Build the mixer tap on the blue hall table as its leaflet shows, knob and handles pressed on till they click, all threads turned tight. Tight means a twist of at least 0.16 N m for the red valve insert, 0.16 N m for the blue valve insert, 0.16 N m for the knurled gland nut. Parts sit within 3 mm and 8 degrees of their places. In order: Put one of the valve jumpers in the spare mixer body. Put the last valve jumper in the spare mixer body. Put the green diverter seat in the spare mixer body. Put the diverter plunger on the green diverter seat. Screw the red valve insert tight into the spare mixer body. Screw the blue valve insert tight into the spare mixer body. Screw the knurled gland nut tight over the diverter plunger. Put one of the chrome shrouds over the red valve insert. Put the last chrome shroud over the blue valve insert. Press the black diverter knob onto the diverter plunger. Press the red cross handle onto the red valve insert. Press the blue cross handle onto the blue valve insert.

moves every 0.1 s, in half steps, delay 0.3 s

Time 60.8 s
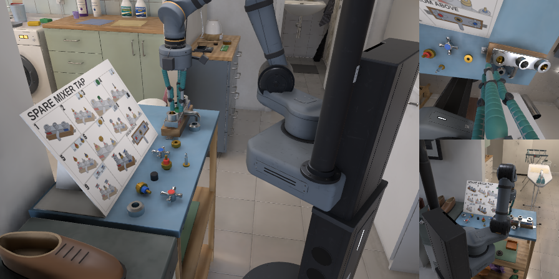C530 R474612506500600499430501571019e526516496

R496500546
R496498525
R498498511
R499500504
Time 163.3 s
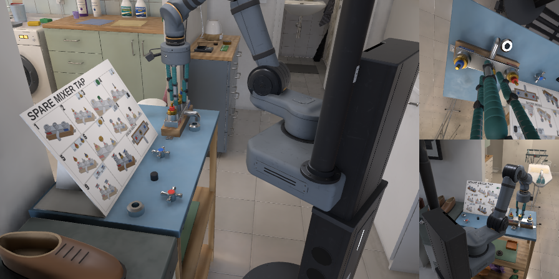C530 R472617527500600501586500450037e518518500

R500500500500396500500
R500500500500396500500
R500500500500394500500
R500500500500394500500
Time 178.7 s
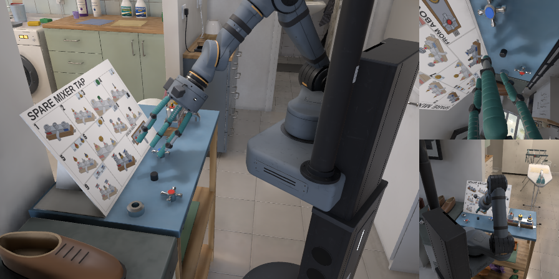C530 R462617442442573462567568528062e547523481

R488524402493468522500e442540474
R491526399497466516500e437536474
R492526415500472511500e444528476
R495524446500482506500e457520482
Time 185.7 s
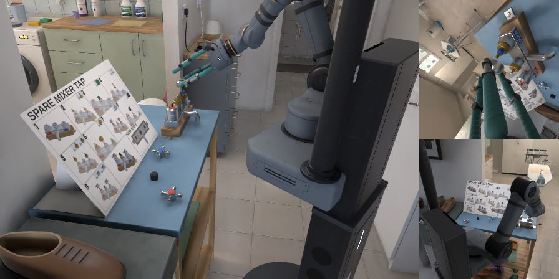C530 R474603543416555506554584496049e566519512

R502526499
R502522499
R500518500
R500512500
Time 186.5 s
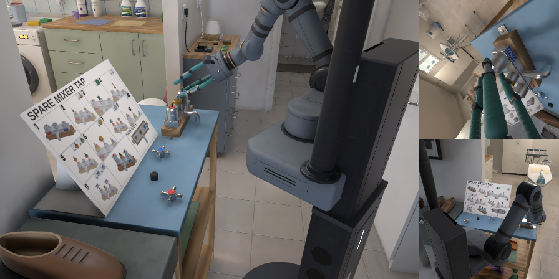C530 R474615546416554506554584496049e561526518

hold
hold
hold
R499490498
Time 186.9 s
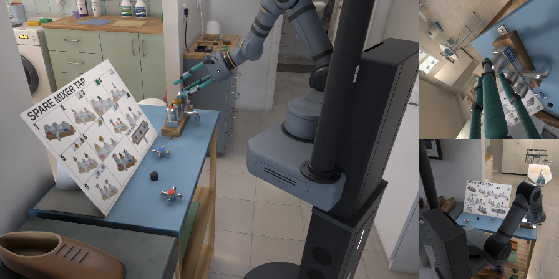C530 R474615545417555506555583495051e561526518

R500472500
R498452490499500498473
R497440474497498492500
R493450447494498483500
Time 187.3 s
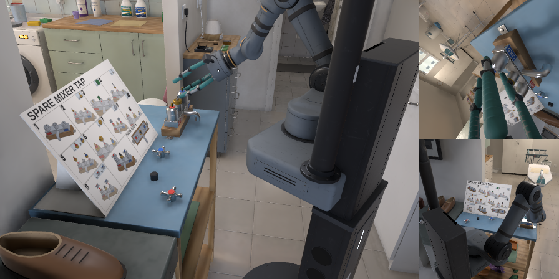C530 R474612545417555506555584495058e562524517

R489476419490496472500
R486496403488496468500
R486504405490496467500
R488506409491494469500
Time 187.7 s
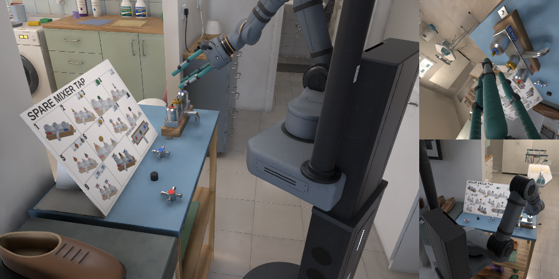C530 R474603537422562503562578493043e565517510

R487504407489494470500
R488506402488496468500
R489508400487496464500
R490510397489496464500
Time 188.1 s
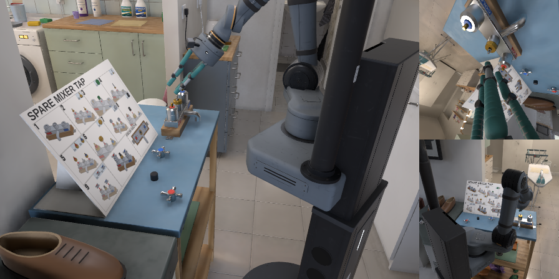C530 R471603517437578495578562491031e562512500

R490518397495498468500
R487526396500498472500
R487534396506498476500
R486536399507500478500
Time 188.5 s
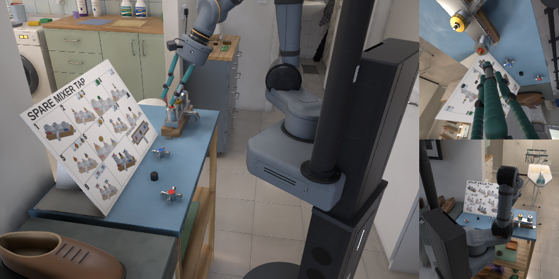C530 R469604496458590487591541489031e552511494

R489538400507500478500
R490540402507500478500
R487540400506500481500
R487538400506500481500
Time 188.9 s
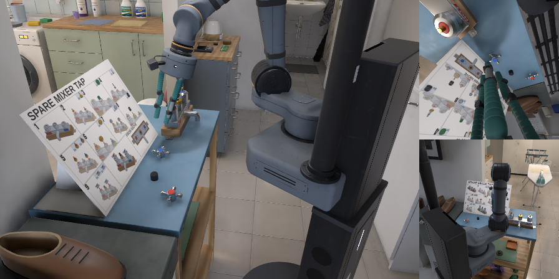C530 R466611474475596491597525491031e538511485

R488536404506500481500
R490534408506500483500
R491528429506500487500
R494518453504500492500
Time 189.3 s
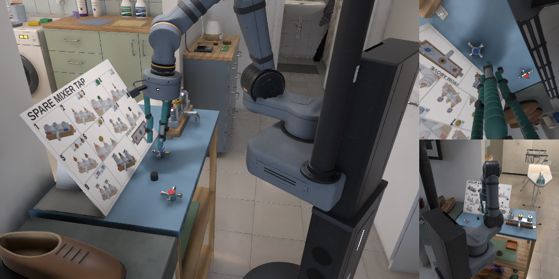C530 R464620452490599496599510492031e520513472

R497508475501500496500
R500502489
R500502494
hold
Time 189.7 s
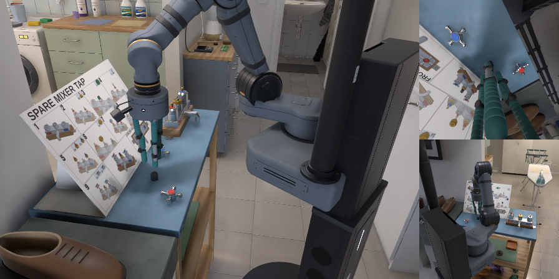C530 R462625439500600500600500492031e507518459

hold
hold
R501516502
R502532499
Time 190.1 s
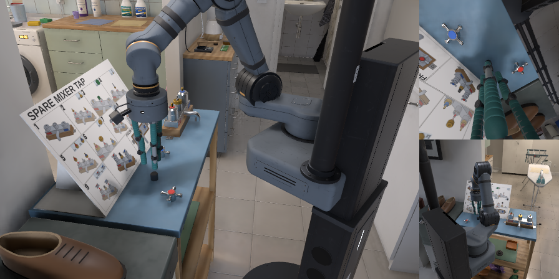C530 R462625438500600500600500492031e506518458

R502542499
R502542499
R502538499
R500530500
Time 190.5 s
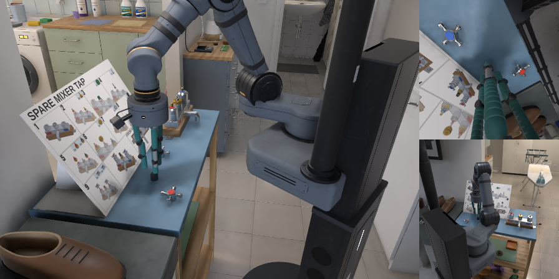C530 R462630438500600500600500492031e505519458

R501518502
R500506500
hold
hold
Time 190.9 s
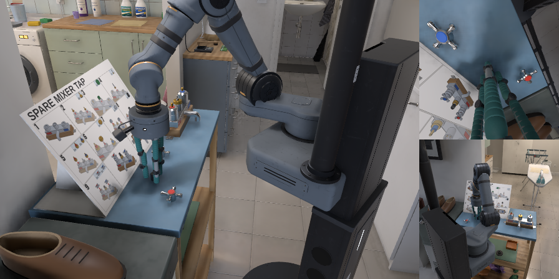C530 R462637438500600500600500492031e501522456

hold
R500500500500500500481
hold
hold
hold
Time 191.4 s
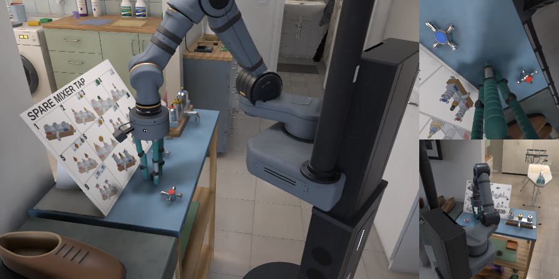C530 R462638438500600500600500492029e501522456

hold
hold
R500496500
R501482502
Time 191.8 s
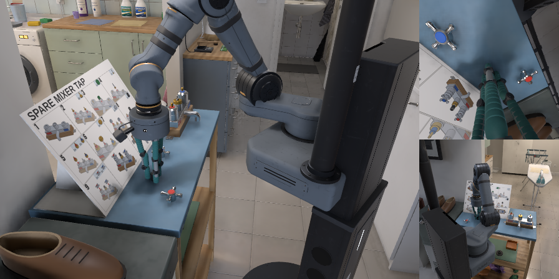C530 R463638438500600500600500492021e501522456

R501464508
R504450535
R507446566
R509452588
